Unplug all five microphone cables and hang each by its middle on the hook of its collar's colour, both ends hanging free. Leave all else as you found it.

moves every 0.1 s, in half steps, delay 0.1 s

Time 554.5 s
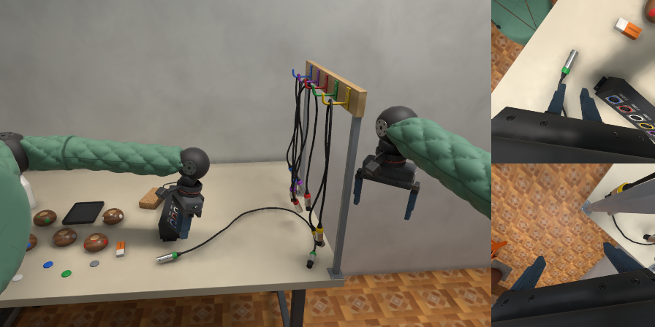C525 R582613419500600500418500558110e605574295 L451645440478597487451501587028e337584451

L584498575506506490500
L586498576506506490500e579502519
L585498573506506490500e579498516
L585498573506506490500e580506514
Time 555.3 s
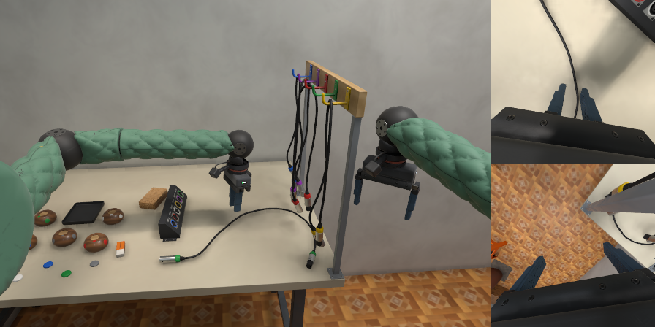C525 R582613419500600500418500558110e605573295 L489645474491599495459501591028e368584457

L580498570506506490500
L569498561508504491500
L552498546507502492500
L527498525503502495500e540510498
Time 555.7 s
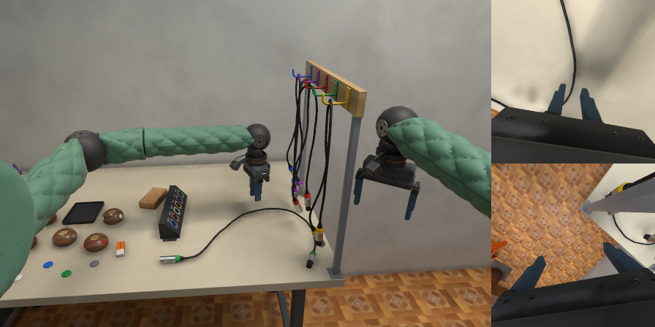C525 R582613419500600500418500558110e605573295 L508645490499600499463501593028e384586458

Le526502499
hold
hold
hold
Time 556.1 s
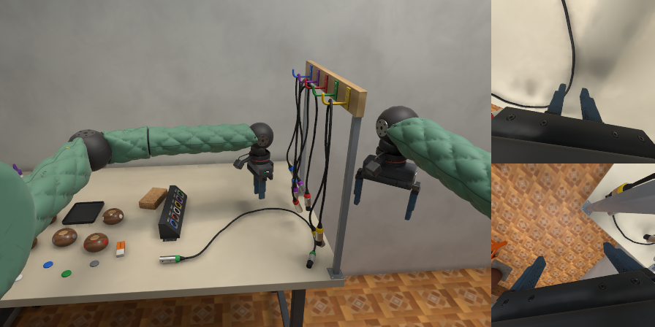C525 R582613419500600500418500558110e605573295 L510645492500600500464500593028e387585458

hold
L497498501
L497498501
hold
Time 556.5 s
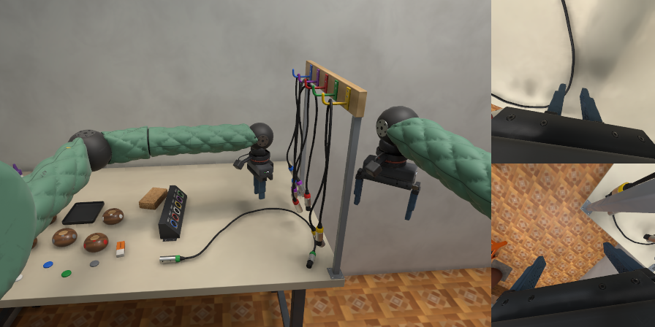C525 R582613419500600500418500558110e605573295 L510645493500600500463500593028e387585458

hold
hold
hold
L498498499
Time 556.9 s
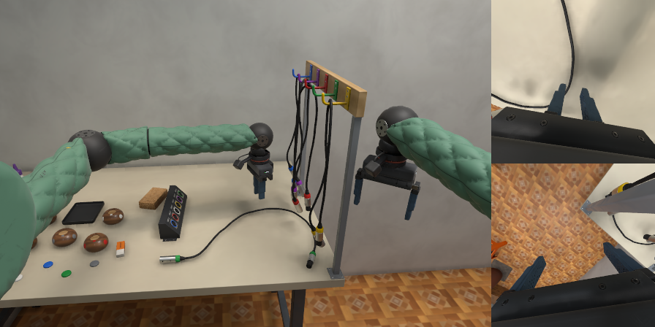C525 R582613419500600500418500558110e605573295 L510645493500600500463500593028e387585458

hold
hold
L494512494500496500500
L484534488500490500500
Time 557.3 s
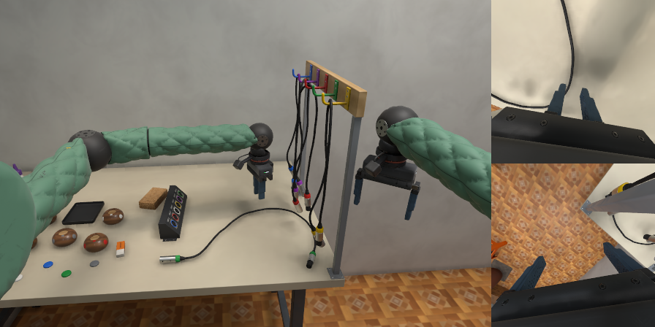C525 R582613419500600500418500558110e605573295 L510646493500600500463500593028e387585458

L482548487500490500500
L489546491500494500500
L494540494
L497534498
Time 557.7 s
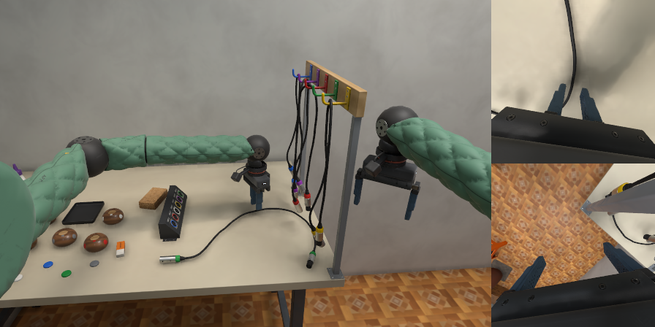C525 R582613419500600500418500558110e605573295 L507655491500600500458500591028e384590458

L498522499
hold
hold
L499498497500500500472
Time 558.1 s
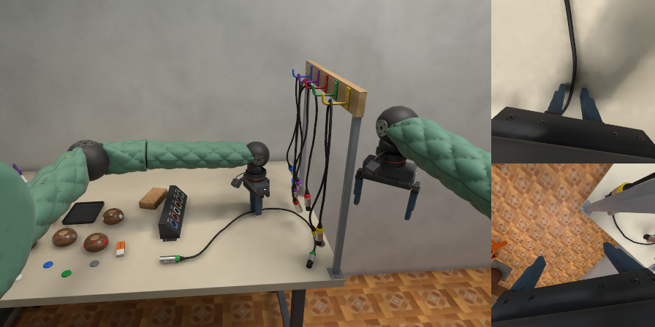C525 R582613419500600500418500558110e605573295 L507660491500600500458500591028e384593458

hold
hold
hold
hold
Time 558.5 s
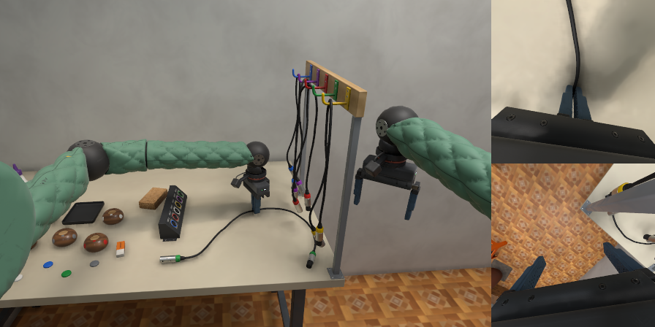C525 R582613419500600500418500558110e605573295 L507660491500600500458500591005e384593458

L498498499
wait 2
L498478499e514496499
L498458499503500499500e514482499
L499444497506506497500
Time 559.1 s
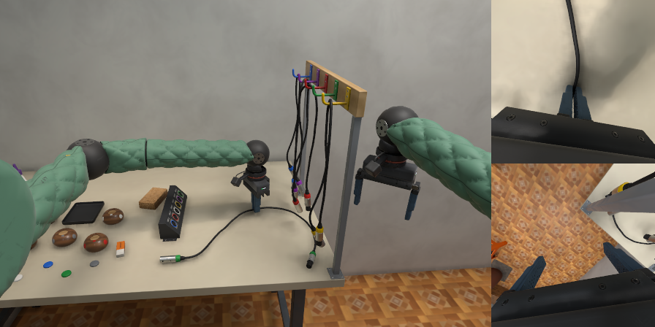C525 R582613419500600500418500558110e605573295 L507658491500600500458500591005e384592458

L500440496510512494500
L500440496514516492500
L500438493517520491500
L500426493519522491500e489472498
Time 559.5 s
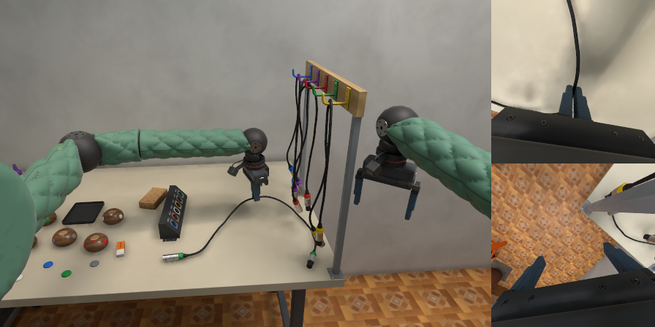C525 R582613419500600500418500558110e605574295 L507646490505599508467494594005e381586458

L501408494521522492500e486466496
L502392492525528489500e480464495
L502388489529534487500e474464494
L502390489532538484500e465470493
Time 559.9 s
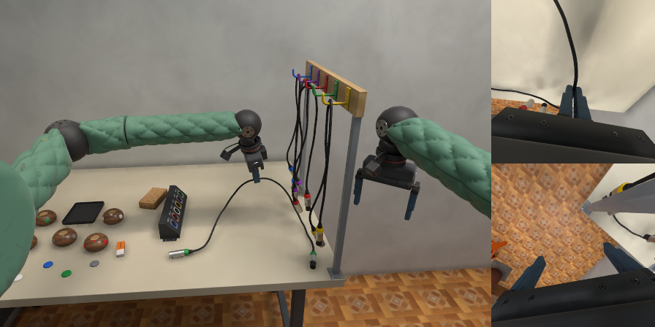C525 R582613419500600500418500558110e605573295 L507625489516596524485479596005e374578457

L504386486536544482500e460478493
L504390486537544480500e460484493
L505392487537542480500e460488493
L505390484536542482500e460492493
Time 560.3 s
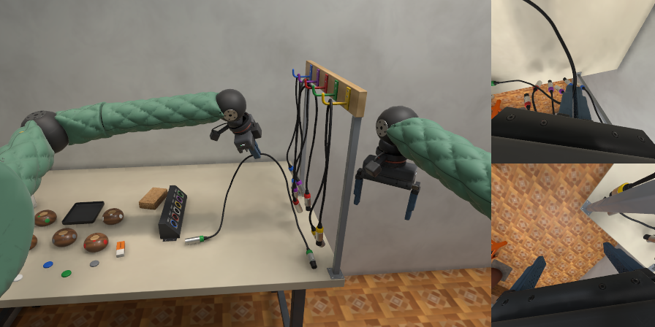C525 R582613419500600500418500558110e605574295 L508601486539583540510453588005e363571455

L506388482538542483500e460496493
L508388479537542480500e469498493
L508394475534542481500e471502494
L511398465533540482500e480498495
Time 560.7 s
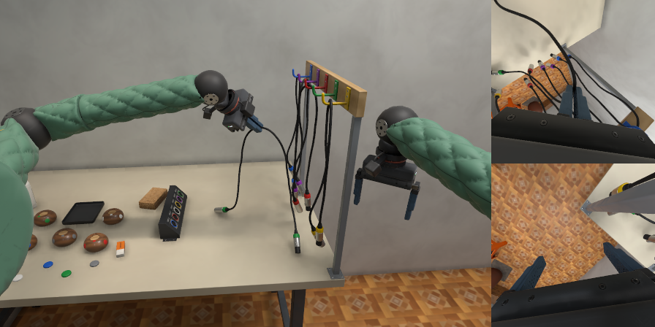C525 R582613419500600500418500558110e605573295 L510578482563564544527429565005e353568453

L515402458532538484500
L521414452530534485500
L523420449527530486500
L523424444524528486500
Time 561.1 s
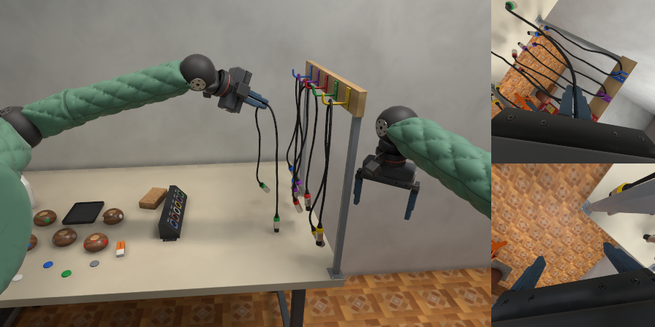C525 R582613419500600500418500558110e605573295 L514558473581546537532413537005e348566451

L526426439523528488500e517494503
L530434432522526490500e524488502
L530442429519522491500e527492504
L527454437514516492500e529494506
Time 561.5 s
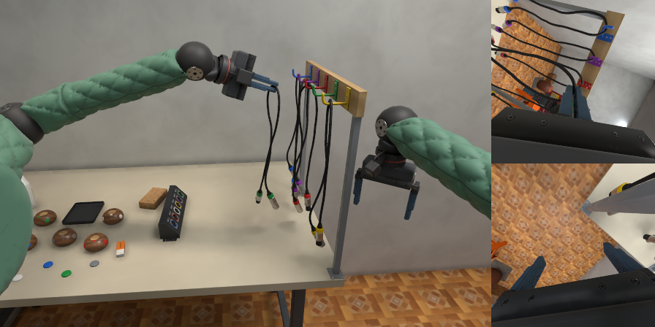C525 R582613419500600500418500558110e605574295 L520543460590534527530406516005e350564451

L522468450509512493500e527494504
L521476457507510495500
L519478456506508497500
L518478457506508497500
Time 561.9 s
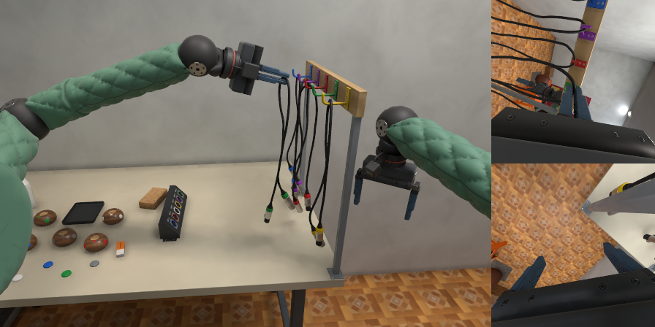C525 R582613419500600500418500558110e605573295 L525537449594528521527404506005e354561451

L515480462506508497500
L509486477504504498500
hold
hold
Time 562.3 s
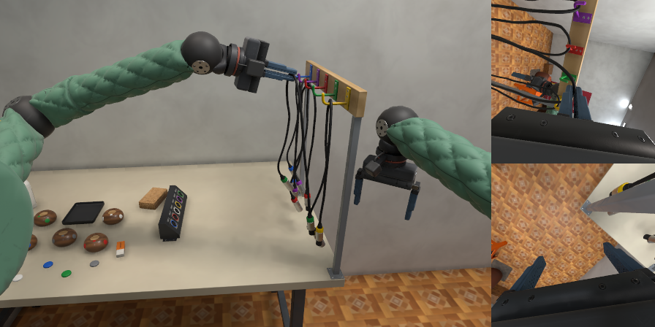C525 R582613419500600500418500558110e605573295 L528534443595526518526403502005e358560452

hold
hold
hold
hold
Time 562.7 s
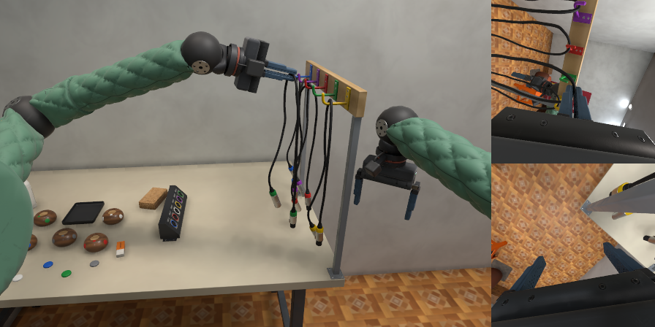C525 R582613419500600500418500558110e605573295 L528534443595526518526403502005e358560452

hold
hold
hold
hold
